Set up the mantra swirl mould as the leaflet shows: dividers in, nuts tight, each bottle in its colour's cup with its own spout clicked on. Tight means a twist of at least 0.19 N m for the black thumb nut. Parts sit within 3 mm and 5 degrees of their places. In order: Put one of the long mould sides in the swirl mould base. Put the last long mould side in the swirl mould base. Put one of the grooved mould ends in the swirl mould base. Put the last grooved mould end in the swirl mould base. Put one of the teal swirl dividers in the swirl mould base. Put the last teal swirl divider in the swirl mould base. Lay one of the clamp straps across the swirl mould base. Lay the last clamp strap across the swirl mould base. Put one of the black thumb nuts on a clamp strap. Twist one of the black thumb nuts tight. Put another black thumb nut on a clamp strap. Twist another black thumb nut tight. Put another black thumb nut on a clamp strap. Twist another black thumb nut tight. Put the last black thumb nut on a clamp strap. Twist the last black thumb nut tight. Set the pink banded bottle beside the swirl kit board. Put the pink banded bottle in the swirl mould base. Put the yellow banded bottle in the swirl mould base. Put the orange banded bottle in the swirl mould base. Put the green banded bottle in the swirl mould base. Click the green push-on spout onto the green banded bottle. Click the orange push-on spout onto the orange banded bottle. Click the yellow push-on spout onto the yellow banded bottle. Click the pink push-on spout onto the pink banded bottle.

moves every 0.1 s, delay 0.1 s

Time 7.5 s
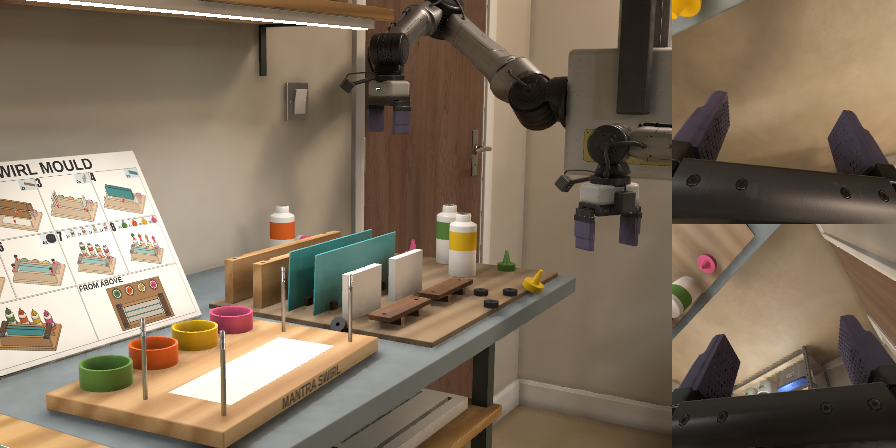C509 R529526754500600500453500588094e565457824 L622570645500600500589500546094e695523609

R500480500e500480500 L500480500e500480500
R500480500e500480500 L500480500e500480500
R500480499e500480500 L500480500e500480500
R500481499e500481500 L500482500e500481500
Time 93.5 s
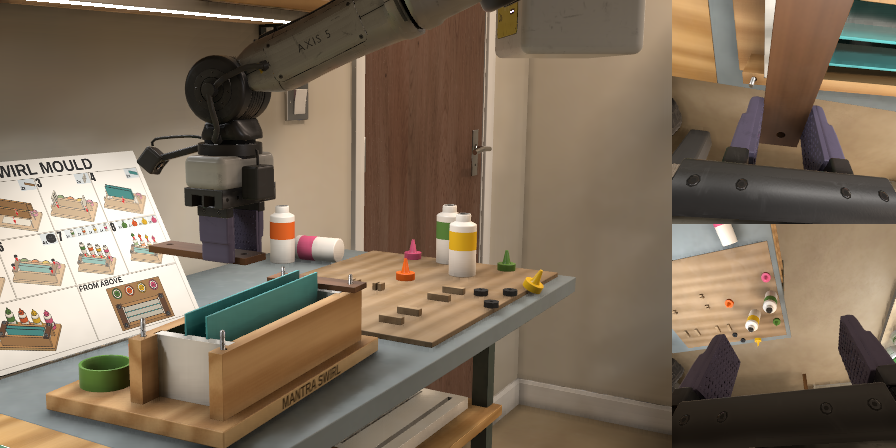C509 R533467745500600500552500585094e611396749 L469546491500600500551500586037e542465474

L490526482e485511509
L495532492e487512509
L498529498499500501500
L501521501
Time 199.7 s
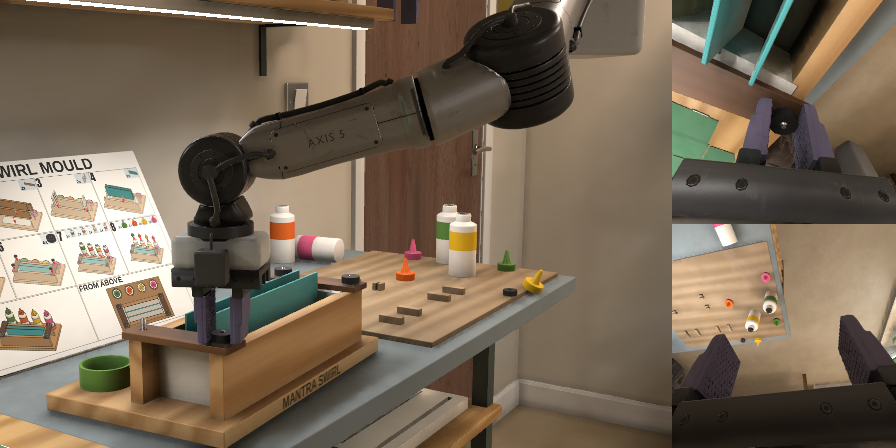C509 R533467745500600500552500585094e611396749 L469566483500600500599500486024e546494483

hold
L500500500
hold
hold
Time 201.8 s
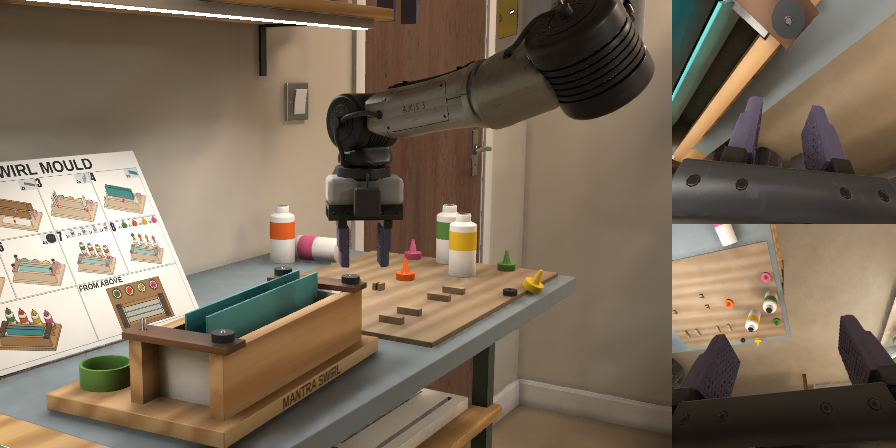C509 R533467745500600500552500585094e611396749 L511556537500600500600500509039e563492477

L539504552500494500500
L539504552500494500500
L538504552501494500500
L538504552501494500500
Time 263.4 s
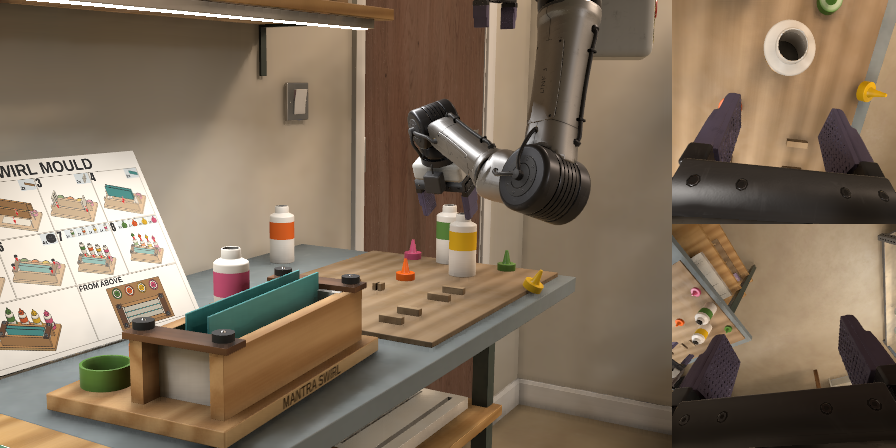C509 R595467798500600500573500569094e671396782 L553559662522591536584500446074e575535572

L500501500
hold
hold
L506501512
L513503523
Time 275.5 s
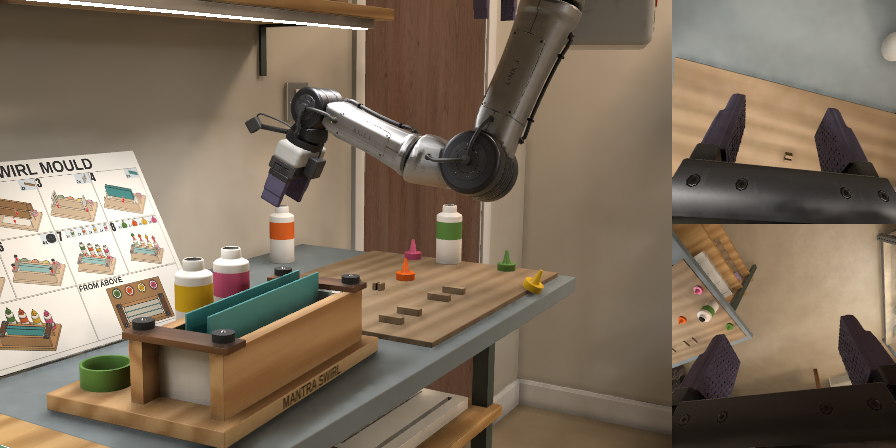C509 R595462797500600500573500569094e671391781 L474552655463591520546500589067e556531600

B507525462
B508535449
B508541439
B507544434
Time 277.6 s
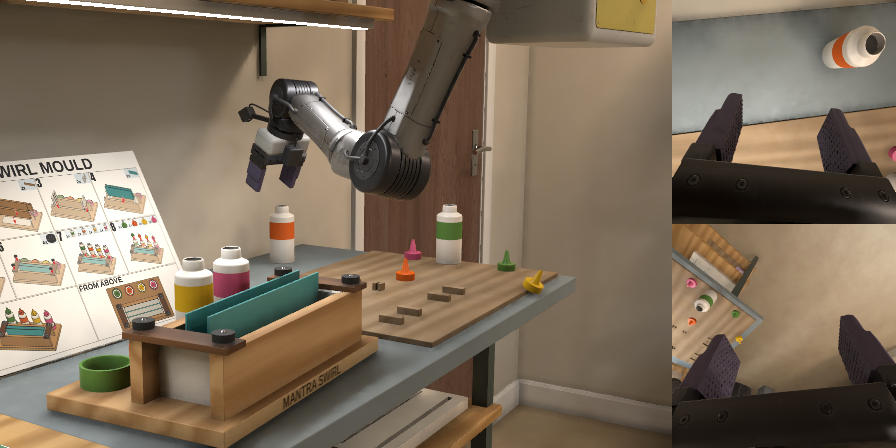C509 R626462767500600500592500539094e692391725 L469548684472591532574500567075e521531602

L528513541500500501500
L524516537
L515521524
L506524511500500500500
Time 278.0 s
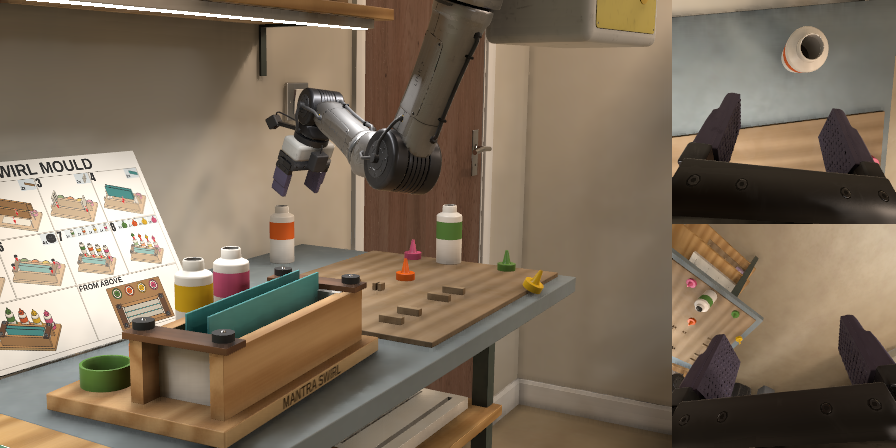C509 R626462767500600500592500539094e692391725 L480554701471590531574500567075e527530614

L500519504
L499510502
L499503501
hold
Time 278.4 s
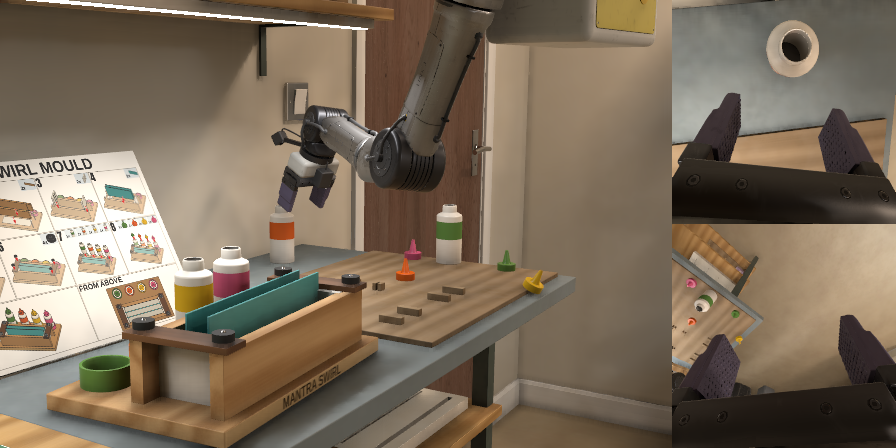C509 R626462767500600500592500539094e692391725 L481561705471590531574500567075e529530616

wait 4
L500500501
hold
hold
hold
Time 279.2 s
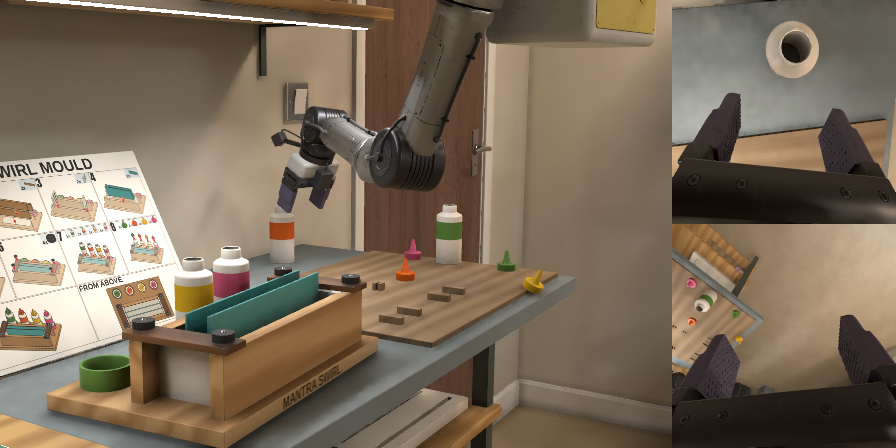C509 R626462767500600500592500539094e692391725 L481562705471590531574500567075e529530616

L492501510
L483504519500499500500
L480508523
L483515519
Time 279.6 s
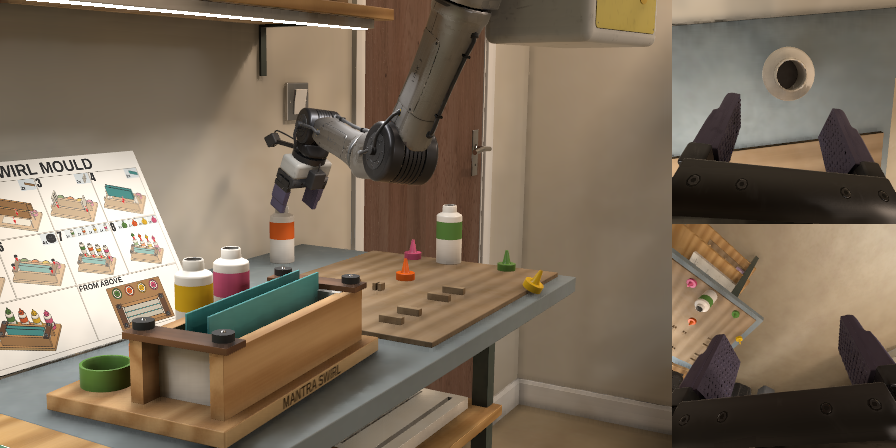C509 R626462767500600500592500539094e692391725 L476563710471590531574500568075e526527621

L486522515
L489525511500500500500
L493524508
L494520506
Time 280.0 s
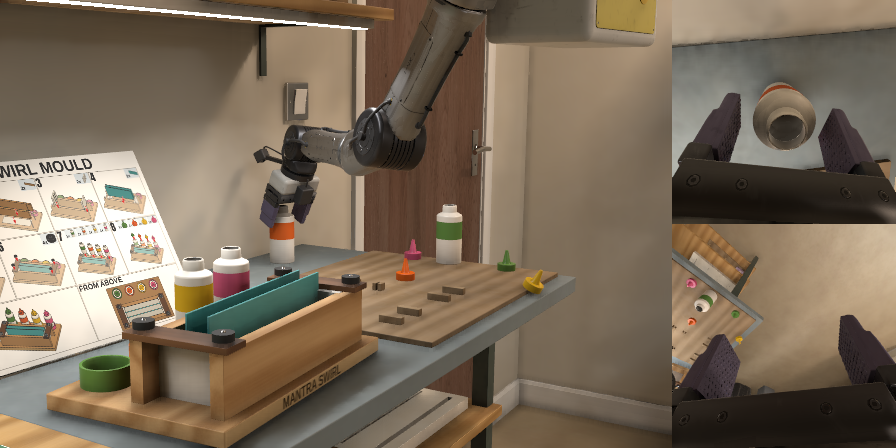C509 R626462767500600500592500539094e692391725 L471573716471591531574501568075e522522629

L497511504
L499504501
hold
L500500499500500500468
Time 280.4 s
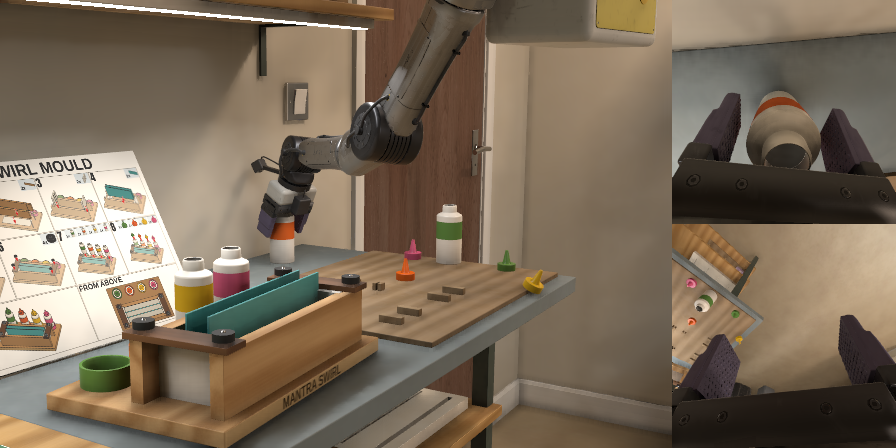C509 R626462767500600500592500539094e692391725 L470577718471591531574500568075e521520632

L500500500
hold
hold
hold
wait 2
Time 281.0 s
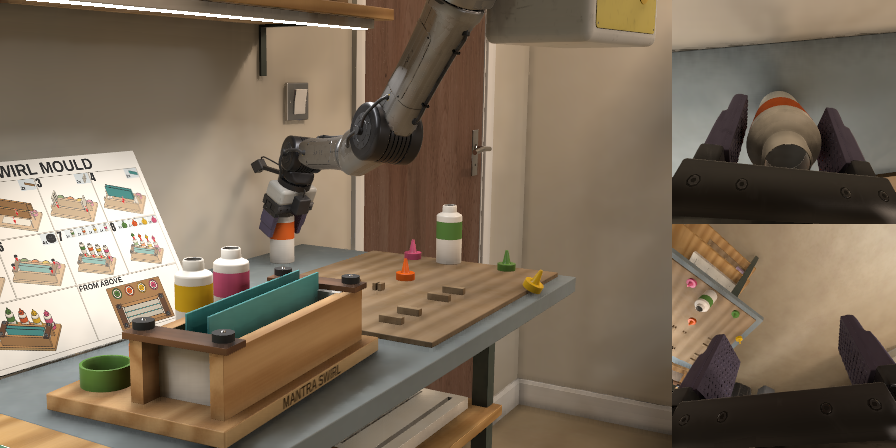C509 R626462767500600500592500539094e692391725 L470577718471591531574500568059e521520633

hold
hold
hold
L500495500
L499488498
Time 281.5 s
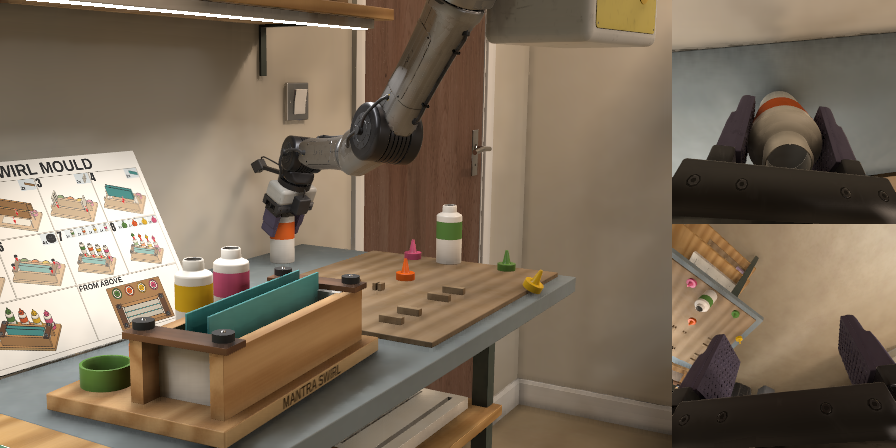C509 R626462767500600500592500539094e692391725 L470576718471591531574500568051e521520633

L498474490
L497464480500498500500
L495470467500493500500
L492482457500489500500
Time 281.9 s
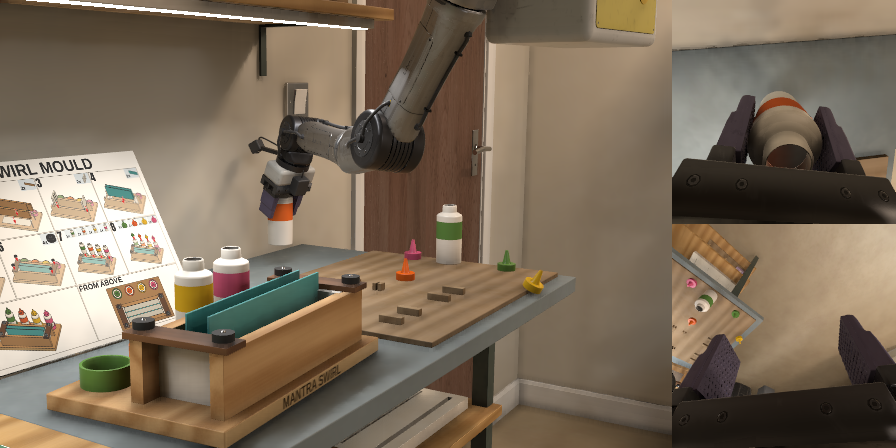C509 R626462767500600500592500539094e692391725 L469564712470590531572500570051e521523627

L491490447499487500500
L489491441499487500500
L489491437500487500500
L489490437500486500500
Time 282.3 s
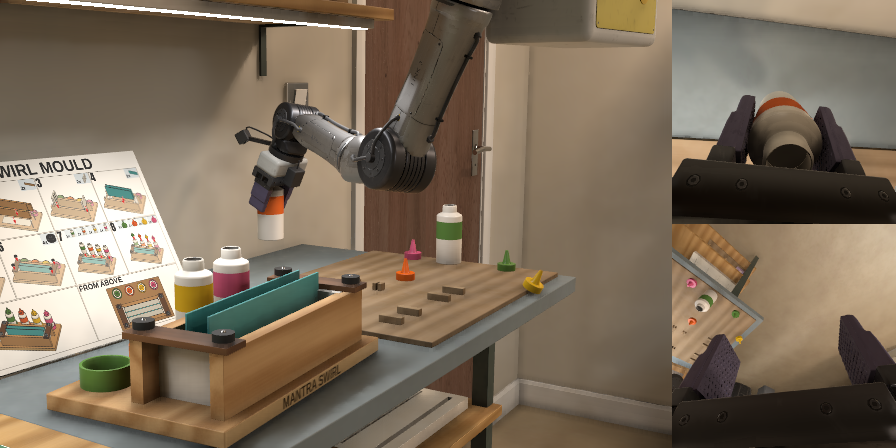C509 R626462767500600500592500539094e692391725 L465560691465590525559500580051e524530611

L490490436499486500500e506508458
L489491437499486500500
L489491436500486500500
L490491437500487500500
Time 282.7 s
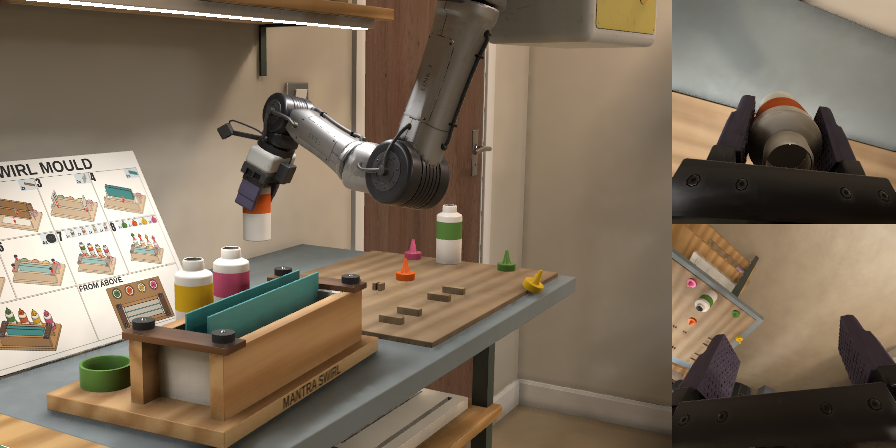C509 R626462767500600500592500539094e692391725 L460554661461590517539500592051e527533593

L490490436499487500500
L489490437499486500500
L489491438500486500500
L490490437500487500500
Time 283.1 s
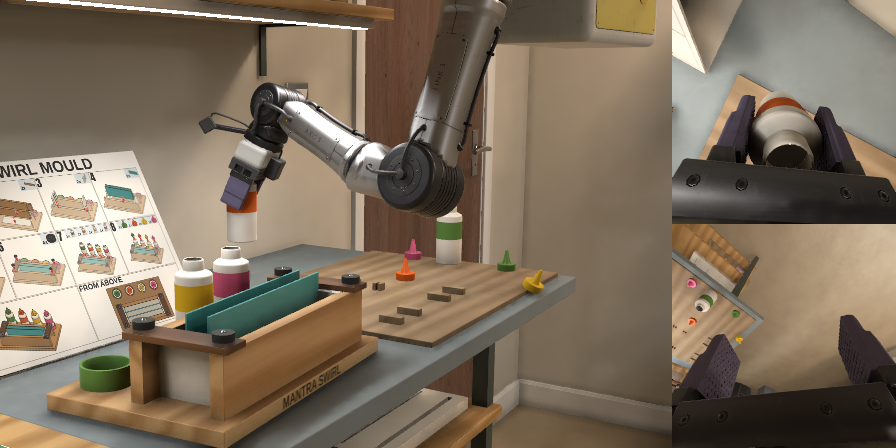C509 R626462767500600500592500539094e692391725 L456550633458590508520500598051e531534578

L490490437500487500500
L490490438499486500500
L490490438499486500500
L490490437500487500500
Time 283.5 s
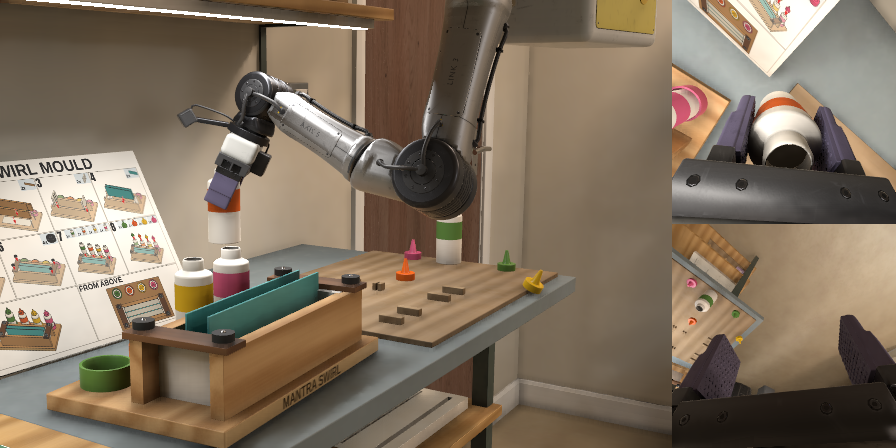C509 R626462767500600500592500539094e692391725 L451546605457590500500500600051e535532564

L490490437500487500500
L490490438499487500500
L490490438499487500500
L490490438500486500500e500489478
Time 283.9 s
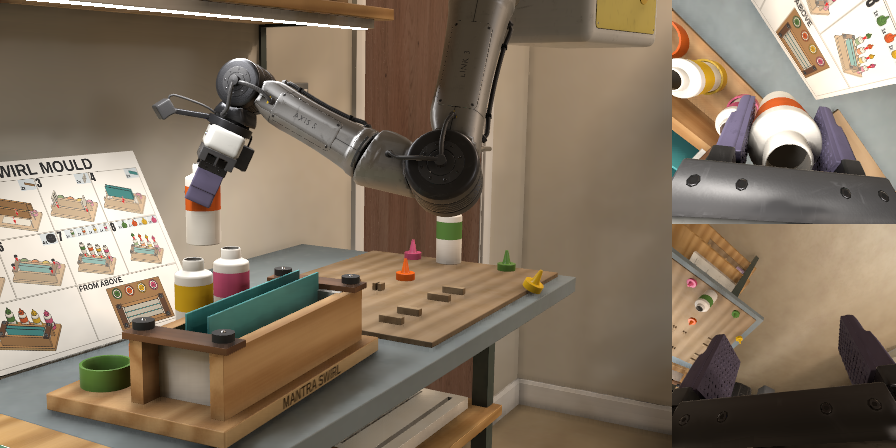C509 R626462767500600500592500539094e692391725 L447541578458591491480500598051e537529554

L491490438500486500500e498489479
L491489438499487500500
L491490439499487500500
L491492440499487500500
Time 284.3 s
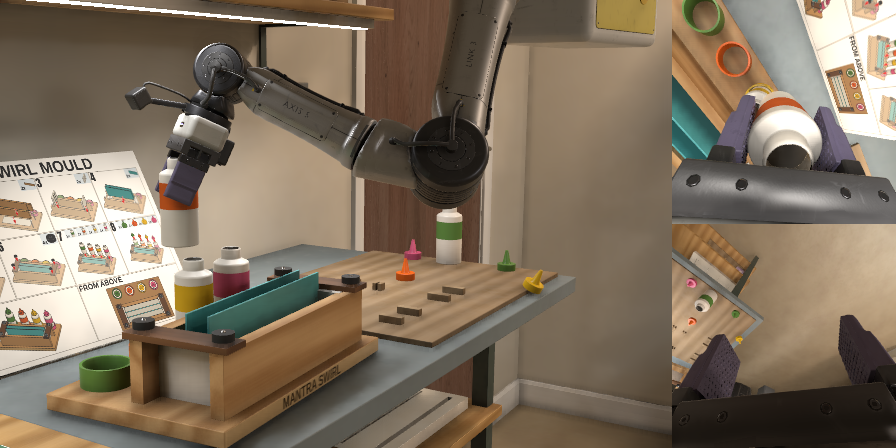C509 R626462767500600500592500539094e692391725 L443537550461591483461500592051e536524545

L492500448500488500500
L494510460500490500500
L496521474499494500500
L498529485
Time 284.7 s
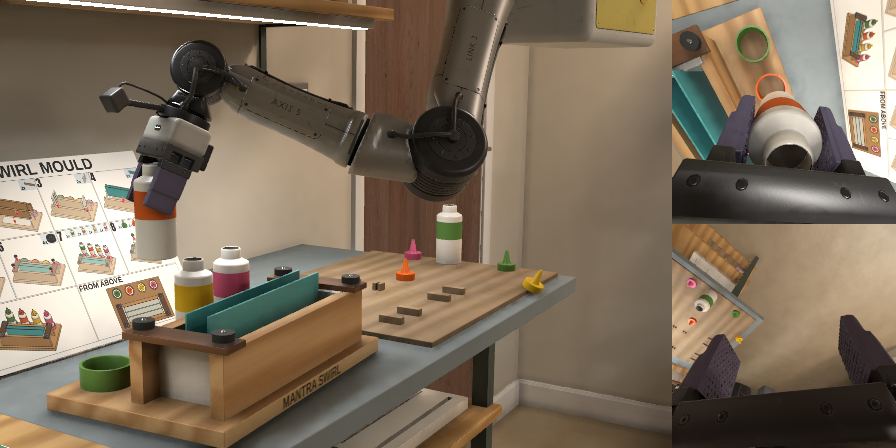C509 R626462767500600500592500539094e692391725 L440538529465591477446500584051e534521540

L499537494
L500541499
L501539501
L500532502
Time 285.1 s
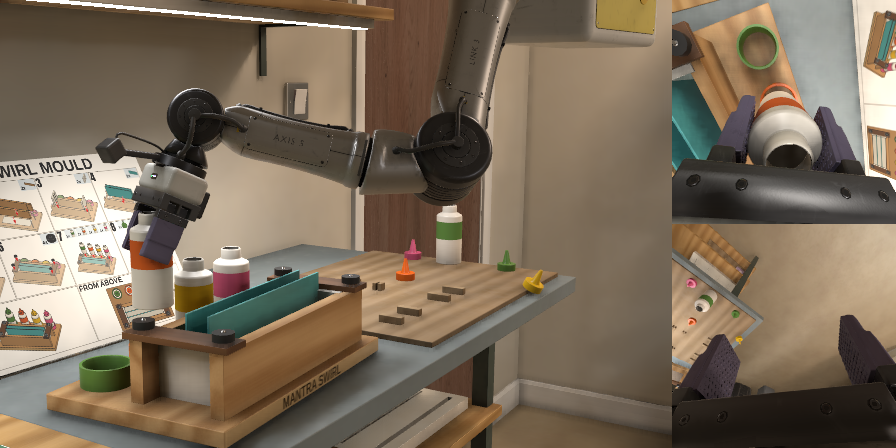C509 R626462767500600500592500539094e692391725 L439554526465591476445501584051e536523543

L500521502
L500511501
L500504500
hold
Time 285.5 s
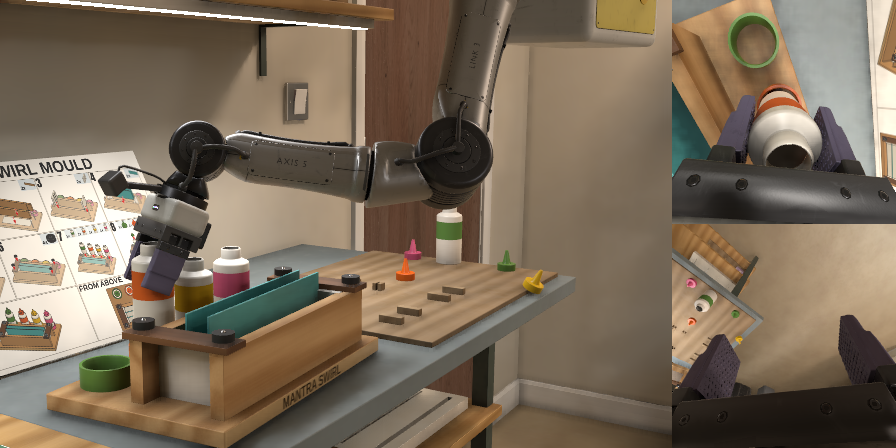C509 R626462767500600500592500539094e692391725 L439562527465590476446501584051e537524545

hold
L499505500
L499510500
L499510500501500501500
L500509500
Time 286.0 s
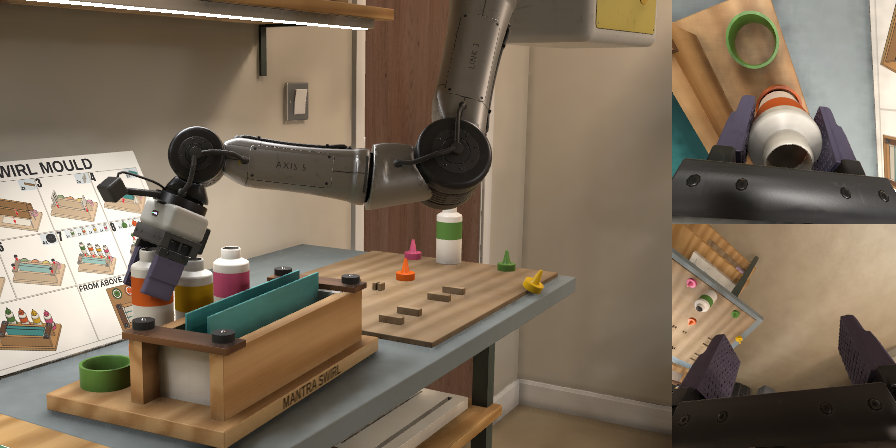C509 R626462767500600500592500539094e692391725 L439564527465591476446501584051e536525546

L500505500500500500500
hold
L500500500
hold
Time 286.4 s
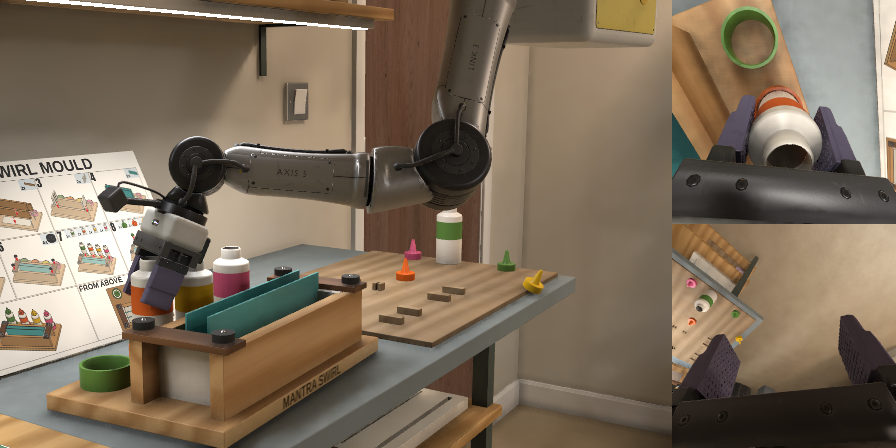C509 R626462767500600500592500539094e692391725 L439567527464590477446500584051e537525546

L500501500
L500505500
L500510500500500500515
L500510500
L500507500
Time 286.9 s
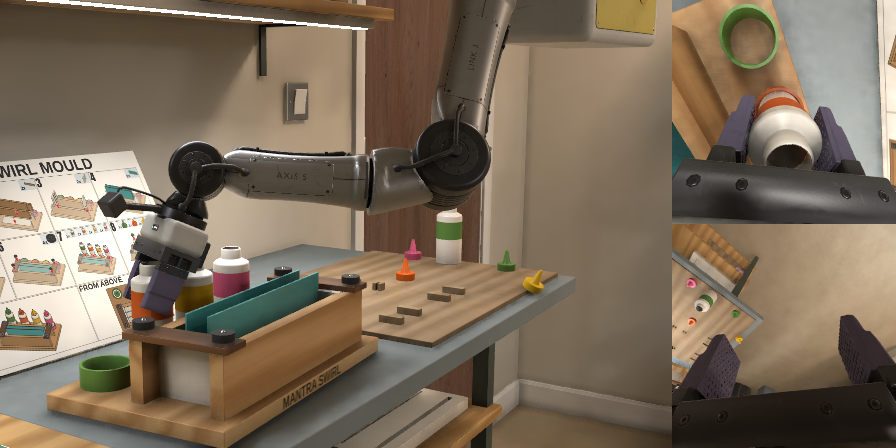C509 R626462767500600500592500539094e692391725 L439569527465591477446500584051e536525547

L500504500
hold
L500500500
hold
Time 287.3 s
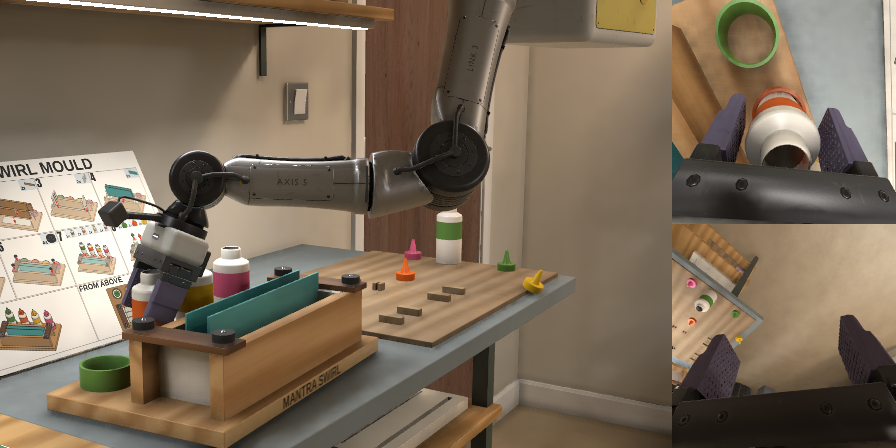C509 R626462767500600500592500539094e692391725 L439571527464590477446500584066e536526547

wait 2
L502495501
L504490502
L507484504
L509478506
L509475507
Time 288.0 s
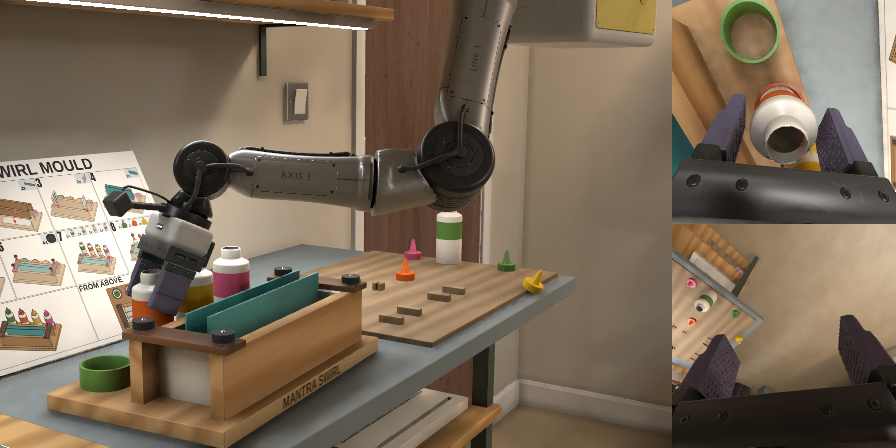C509 R626462767500600500592500539094e692391725 L441567528464590477446500584066e538526547

L510473508500500500508
L513467513500502500500
L516464521500505500500
L521476532500513500500e520498493
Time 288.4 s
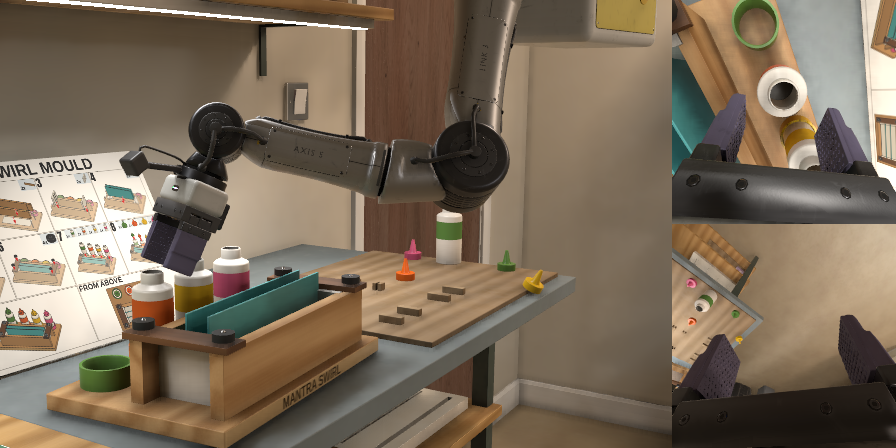C509 R626462767500600500592500539094e692391725 L445556531464590477446500584066e543526545

L526491541500521499500
L532500549500524499500
L534502554501525500500
L536502556501525500500
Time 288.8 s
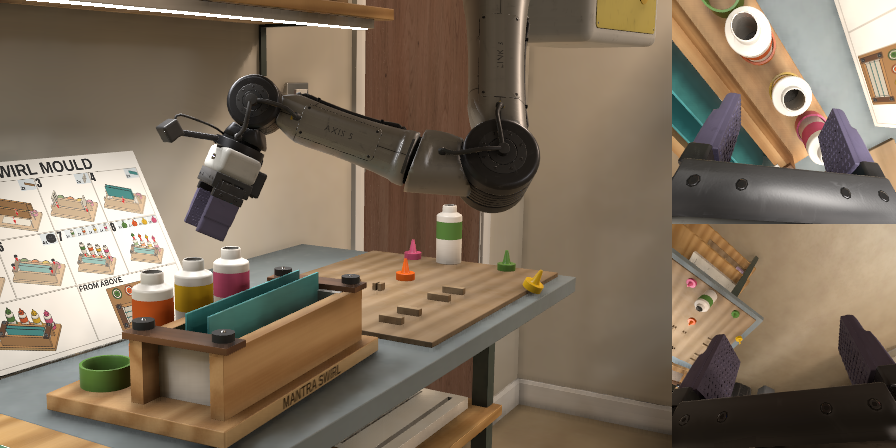C509 R626462767500600500592500539094e692391725 L455547546460590485466501594074e554525543

L537502556500525500500
L537502557500525500500
L537502556501525499500
L537502556501525499500
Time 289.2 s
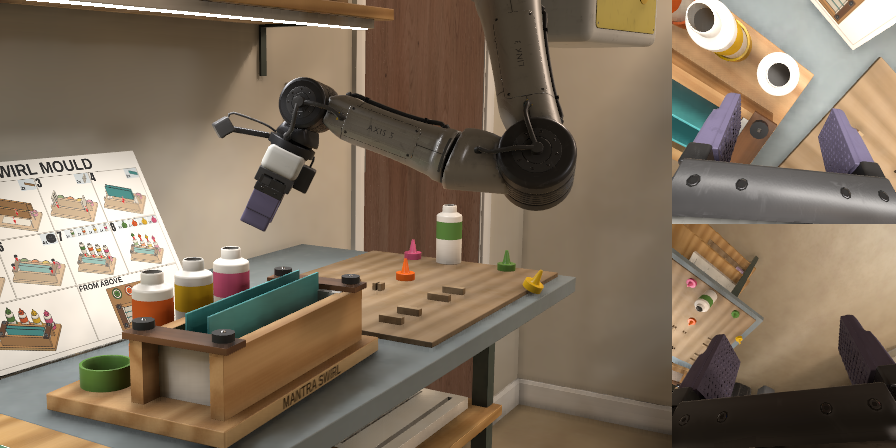C509 R626462767500600500592500539094e692391725 L473548573457590502508501600074e567524543

L537502556501525500500
L538501557501525500500
L538501557500525499500
L538502556500525499500
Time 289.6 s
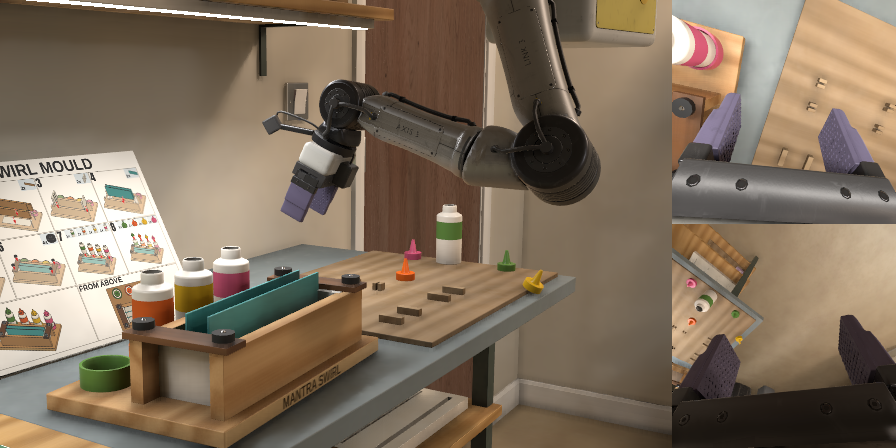C509 R626462767500600500592500539094e692391725 L489548597461590518543501590074e572523543

L538502556501525500500
L539501556501525500500
L539501556500525500500
L538502556500525500500
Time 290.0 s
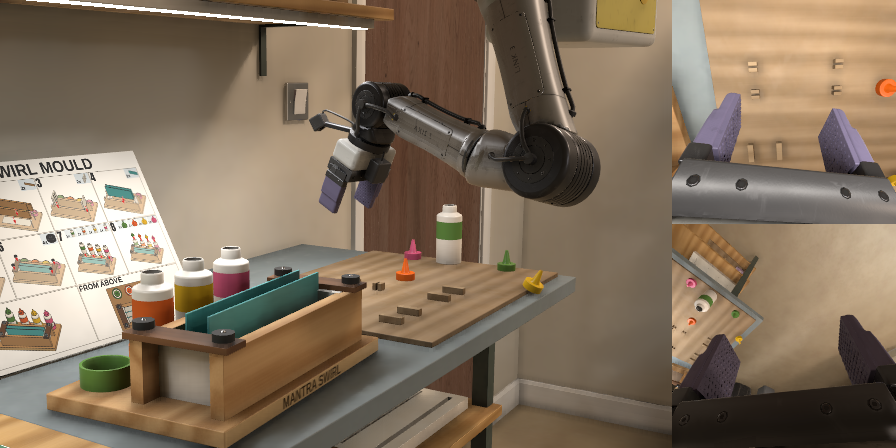C509 R626462767500600500592500539094e692391725 L506549621470590531573501569074e570526546

L539502556501525499500
L539501555501525499500
L539501555500525499500
L539502555500525500500e489513540
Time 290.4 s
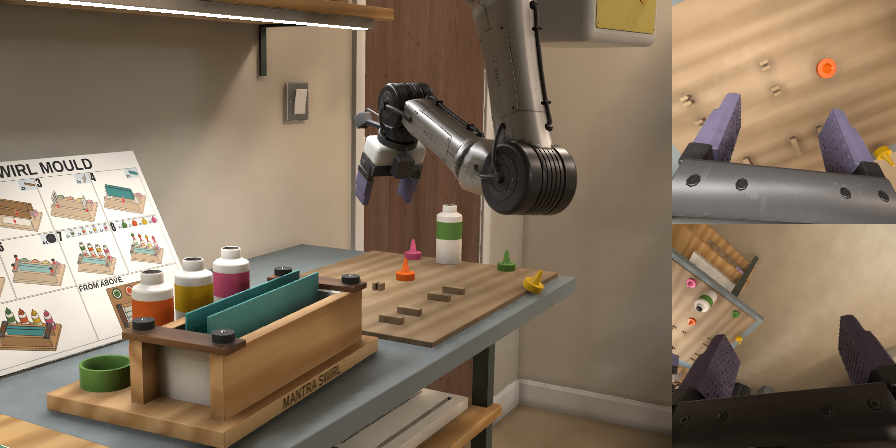C509 R626462767500600500592500539094e692391725 L522549645483590539593501538074e565531557

L539501556501526500500e490512543
L540501555500526499500
L538501554500525499500
L536503549500525500500
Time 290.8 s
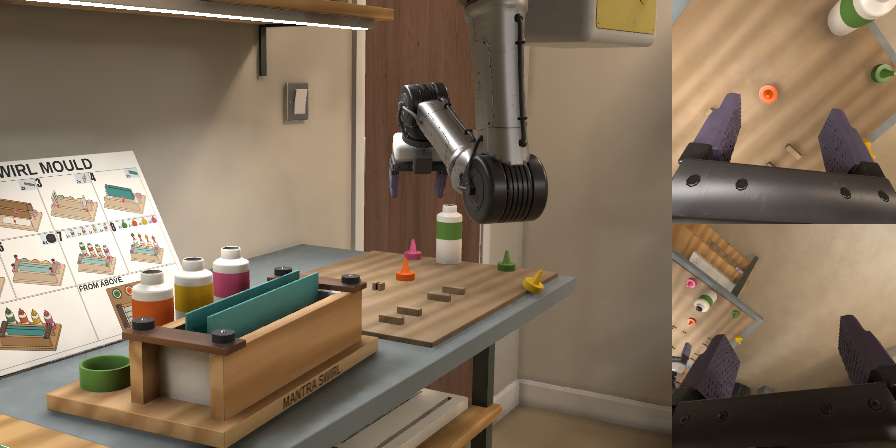C509 R626462767500600500592500539094e692391725 L537549666497590542600501506074e560536576

L531507541500523500500
L521517529500514500500
L513525519
L507522510
